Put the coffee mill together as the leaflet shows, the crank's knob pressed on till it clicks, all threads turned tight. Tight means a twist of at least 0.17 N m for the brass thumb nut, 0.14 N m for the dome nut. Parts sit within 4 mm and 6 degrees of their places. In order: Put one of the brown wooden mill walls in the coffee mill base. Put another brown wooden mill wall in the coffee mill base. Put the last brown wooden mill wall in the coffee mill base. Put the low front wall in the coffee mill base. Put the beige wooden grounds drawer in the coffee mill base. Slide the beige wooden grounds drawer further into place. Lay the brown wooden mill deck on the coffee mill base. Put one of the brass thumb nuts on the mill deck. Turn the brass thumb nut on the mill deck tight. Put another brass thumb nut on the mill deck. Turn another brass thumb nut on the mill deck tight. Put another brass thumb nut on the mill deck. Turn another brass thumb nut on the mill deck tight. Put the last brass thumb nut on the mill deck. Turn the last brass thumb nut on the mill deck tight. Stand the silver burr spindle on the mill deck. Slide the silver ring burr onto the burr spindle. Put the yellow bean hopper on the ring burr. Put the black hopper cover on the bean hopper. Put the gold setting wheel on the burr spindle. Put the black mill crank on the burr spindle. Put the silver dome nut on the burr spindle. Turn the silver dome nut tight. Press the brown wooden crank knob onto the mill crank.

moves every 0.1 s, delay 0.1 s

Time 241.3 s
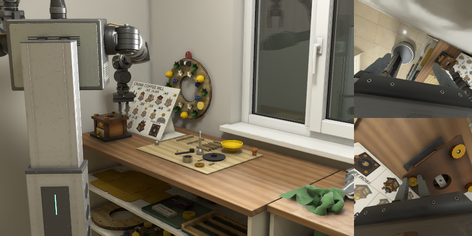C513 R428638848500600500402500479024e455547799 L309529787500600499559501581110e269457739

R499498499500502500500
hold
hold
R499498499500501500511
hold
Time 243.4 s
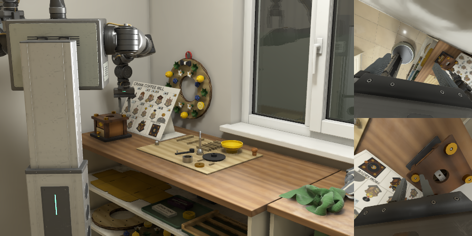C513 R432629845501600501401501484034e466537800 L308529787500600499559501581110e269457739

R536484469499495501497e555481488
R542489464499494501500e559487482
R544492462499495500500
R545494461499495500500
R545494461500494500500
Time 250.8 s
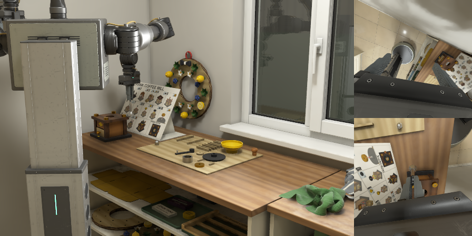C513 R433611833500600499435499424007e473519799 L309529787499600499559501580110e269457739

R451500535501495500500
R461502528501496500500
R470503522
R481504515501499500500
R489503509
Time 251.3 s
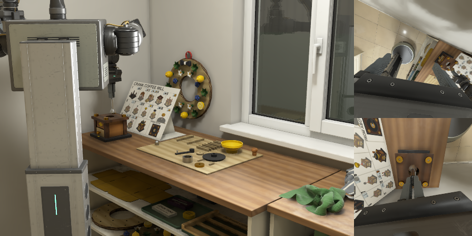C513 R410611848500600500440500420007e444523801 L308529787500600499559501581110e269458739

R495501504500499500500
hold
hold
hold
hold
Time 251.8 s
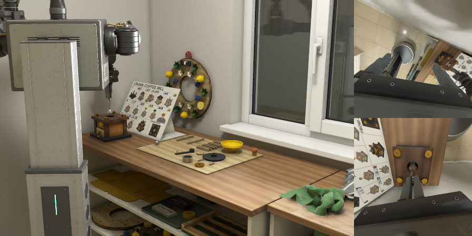C513 R408612850500600500441500419007e440524800 L309529787500600499559501580110e269458739

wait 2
R500503500
R500507500
R500511500
R500512501
R500512501
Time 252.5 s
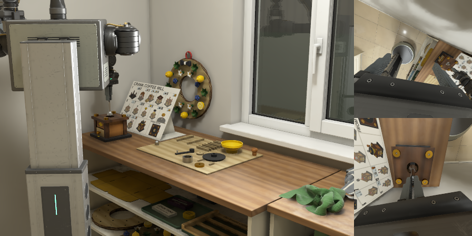C513 R408616850500600500441500419007e439527800 L309529787500600499559501581110e269458739

R500510500
R501506500
R501503500
hold
hold
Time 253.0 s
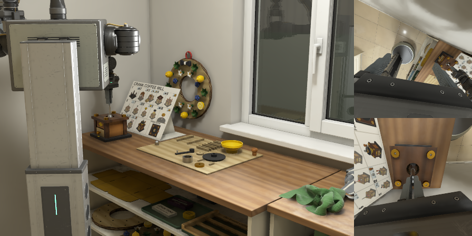C513 R408620850500600500441500419007e439530800 L309529787500600499559501580110e269458739

hold
hold
R500500500500500500513
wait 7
R500496500
R500491500
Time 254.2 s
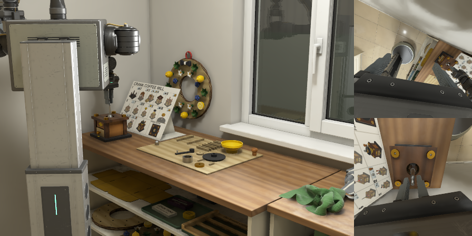C513 R408620850500600500441500419020e439529800 L309529787500600499559501581110e269458739

R501481499
R503473499
R510470498500499500500
R519474495499498499500e523477501
R532483492499496499500e533481500
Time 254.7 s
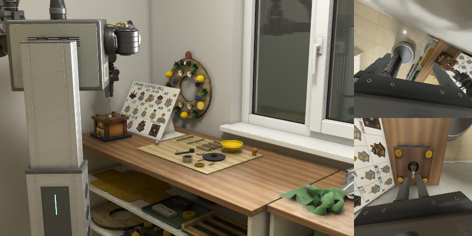C513 R411608849500600500442500418020e445520801 L308529787500600499559501581110e269457739

R542492489498495498506e539486499
R550500486498495498500e544491497
R554504483498494497519
R555507480498494497500
R555509477498494497515
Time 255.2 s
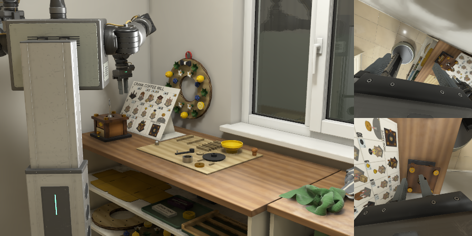C513 R435606843505600498450501413039e470515799 L309529787500600499559501580110e269457739

R557511473497493496500
R558512469497492496509
R558514465498492496500e548499480
R557515461498492495500e545498478
R553516458498492495500
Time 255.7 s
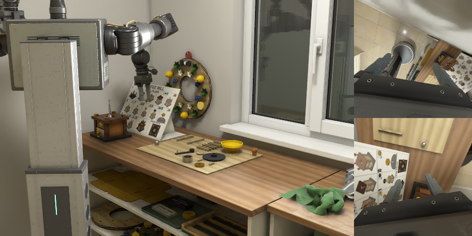C513 R463612830511599495461500408062e491515792 L309529787500600499559501581110e269457739

R549517455498492495500
R546519451498492495500
R543520449498492496500
R539521446498492496500e535510470
R534521445499492495500e529511472
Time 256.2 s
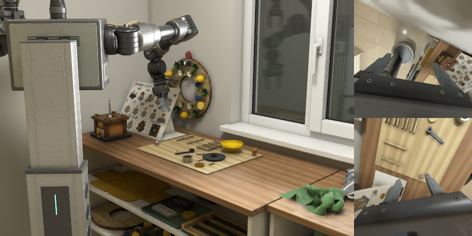C513 R492623803521598495477500403062e518520775 L309529787500600499559501581110e269457739

R529521444499492495500e529519469 Le501501499
R526522441499492495500e528524466
R523523440499492496500
R521524438499493496500e522527464
R516524439500493496500e518528466
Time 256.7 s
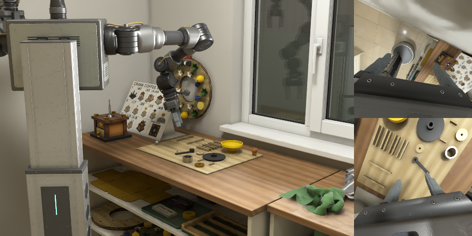C513 R507635772530595498492500400062e532531758 L309529787500600499559501581110e269457739

R513525440500493496500e514529467
R510524446500494496500e513529468
R507522454500496497500e509526470
R505519465500497498500e506519476
R504516474500497498500e504515481
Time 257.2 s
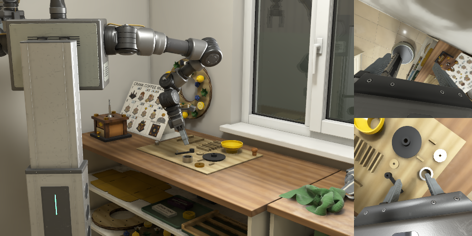C513 R514647744536593501502500400062e539545742 L309529787500600499559501581110e269457739

R502512484
R500508492
hold
hold
R500500500
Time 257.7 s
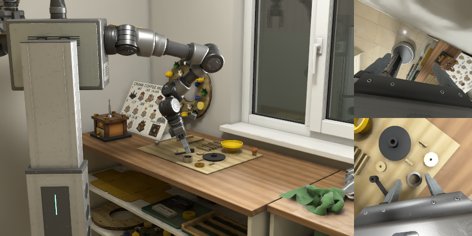C513 R515652738538593502505501400062e539548739 L309529787500600499559501581110e269457739

hold
hold
hold
R500504500
R500510500
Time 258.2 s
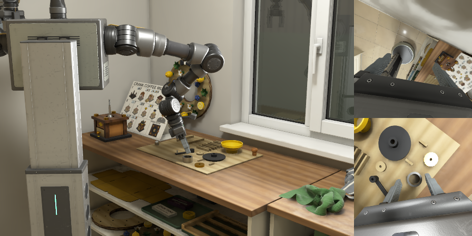C513 R515652738538593502504501400062e539548739 L309529787500600499559501580110e269457739

R500516500
R500518500
R500515500
R500509500
R500504500
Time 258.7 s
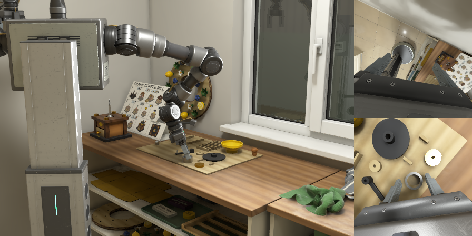C513 R515660738538593502504500400062e538552740 L309529787500600499559501580110e269457739

hold
hold
R500500500500500500460
R500500500500500500460
R500500500500500500460
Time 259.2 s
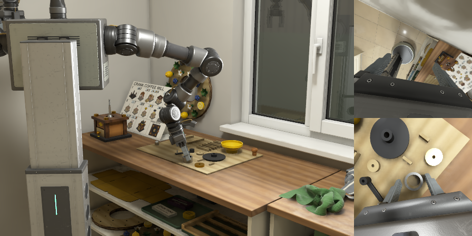C513 R515661738538593502504501400050e538552739 L309529787500600499559501581110e269457739

R499499500500500500460
R499499500500500500490
R500500500500500500490
R500500500500500500490
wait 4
R500496500
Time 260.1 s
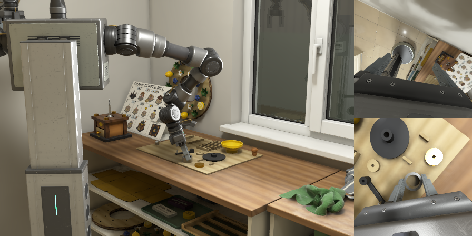C513 R515661738538593502504500400045e538552740 L309529787500600499559501580110e269457739

R500491500
R500482504
R499474511500499500500
R498472523500498500500
R496473534499497500500
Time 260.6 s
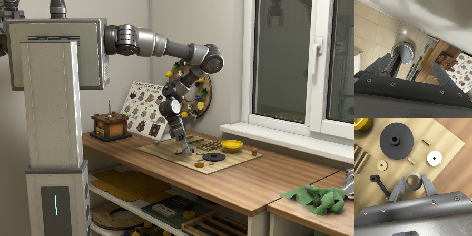C513 R514651743537593503506501400045e539547740 L309529787500600499559501581110e269457739

R494475544499496499500
R492477551500495499500e488488533
R490478554500494499500e485484537
R488478554500494500500e481477539
R485479553500494500500e480475539
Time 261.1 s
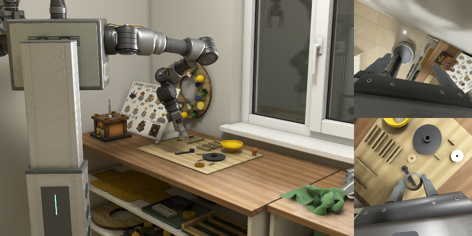C513 R509638769537593505515500401045e532539757 L309529787500600499559501580110e269457739

R482478554501494500500e476475538
R478478556500494500500e473478537
R474477558500493500500e469473539
R469476557501492500500e464474539
R466477556501492500500
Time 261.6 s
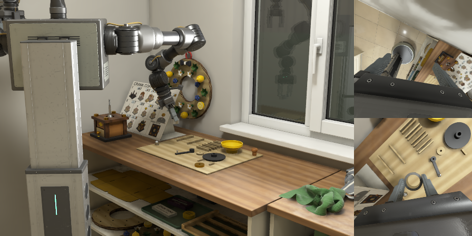C513 R496626799536593510528500404045e516525777 L309529787499600499559501580110e269457739

R461478554500492500500e460482532
R458478551500492500500e452477533
R454479548501492500500e452481529
R450481546501492500500e452487525
R447483541500492500500e450490522
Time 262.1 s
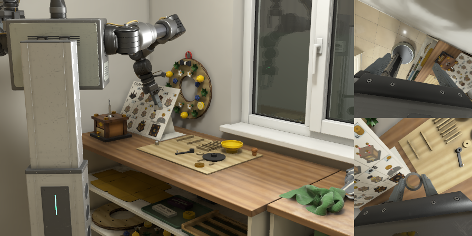C513 R472616825534593515541500409045e492516792 L309529787500600499559501580110e269457739

R444483538500492500500
R442484534501493500500
R440486530501493500500
R437487527501492500500
R438488523500493500500e437494506
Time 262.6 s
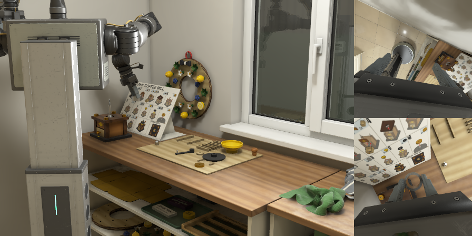C513 R440608842532593520554500416045e462514800 L309529787499600499559501581110e269457739

R442490519500494500500e439491501
R448492516501494500500e447496498
R456497512501495500500
R465502508501496500500
R477510505
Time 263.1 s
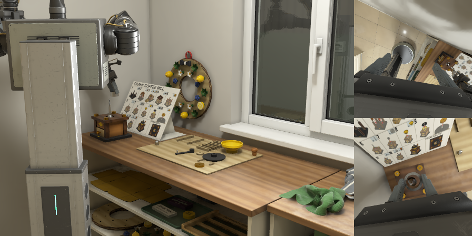C513 R415605849530593523561500421045e438513799 L308529787500600499559501581110e269457739

R485517504500498501500
R492525502
R496530500
R499533500
R500534500
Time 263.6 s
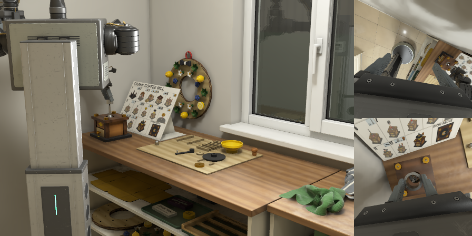C513 R409619850529593523563500422045e428525798 L309529787500600499559501580110e269457739

R500530500
R500524499
R500517500
R500510500
R500504499
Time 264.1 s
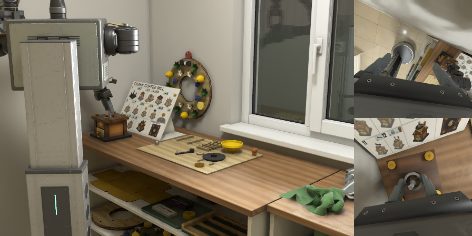C513 R409631850529593524563500422045e426535797 L309529787500600499559501581110e269457739

Re502505501
hold
R501500500
hold
hold
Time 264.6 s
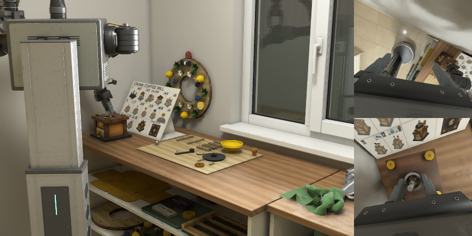C513 R409631850529593524563500422045e426537797 L309529787500600499559501581110e269457739

hold
R500500499
R500501500
R500504500
R500506500
R500507500
R501507500
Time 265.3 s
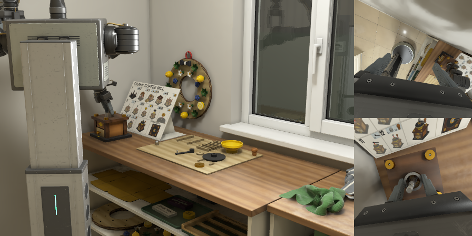C513 R409634851529593524563500422045e426539797 L309529787500600499559501580110e269457739

R500507499
R500508499e499510499
hold
hold
hold
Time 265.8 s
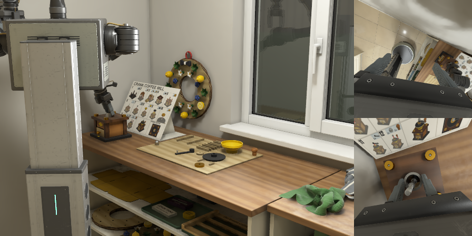C513 R410634851529593525562501422045e426540796 L309529787500600499559501580110e269457739

hold
R498503499
R498500499
R498496499
R498491499
R500490499
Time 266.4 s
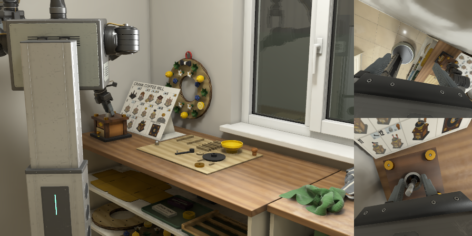C513 R409634851529593524563500422044e426539797 L309529788500600499559501581110e269457739

R501492499
hold
hold
hold
R500499500
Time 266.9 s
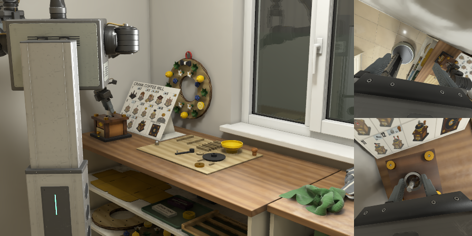C513 R409631850529593524563500422044e427537797 L309529787500600499559501581110e269457739

hold
hold
hold
hold
hold
R500501500
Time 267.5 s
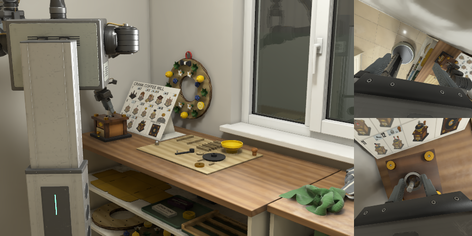C513 R409631850529593524563500422044e427537797 L309529787500600499559501580110e269457739

R499502500
R499505499
R500507499
R500508499
R500508499
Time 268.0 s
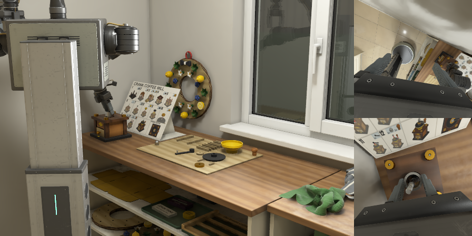C513 R409634850529593524563500422044e426540797 L309529787500600499559501580110e269457739

R500506499
R499506499
hold
hold
hold
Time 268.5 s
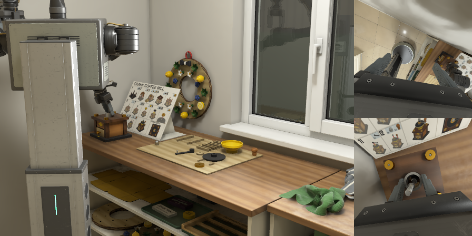C513 R409634851529593524563501422044e426540796 L309529787500600499559501580110e269457739

R499504499
R499501499
R499497499
R499492498
R500490499
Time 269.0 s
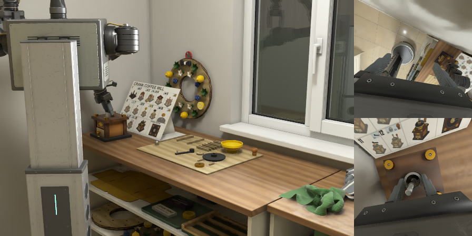C513 R409633850529593524563500422044e427539797 L309529788500600499559501580110e269457739

R500492499
R500496500
hold
hold
hold
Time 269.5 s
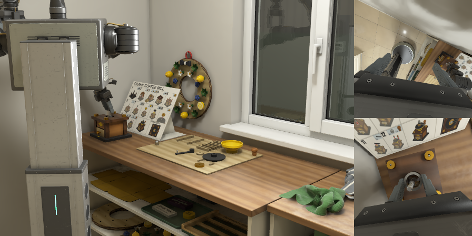C513 R409631850529593524563500422044e427538797 L309529787500600499559501581110e269457739

hold
hold
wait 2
R500502500
R500505500
R500507500
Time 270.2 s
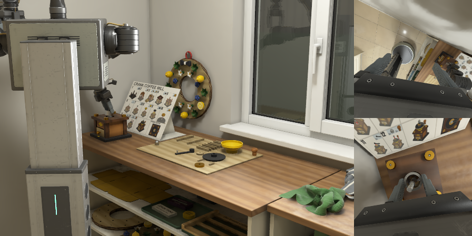C513 R409632850529593524563500422044e427538797 L309529787500600499559501580110e269457739

R500507499
R500507499
R500508499
R500509499
hold
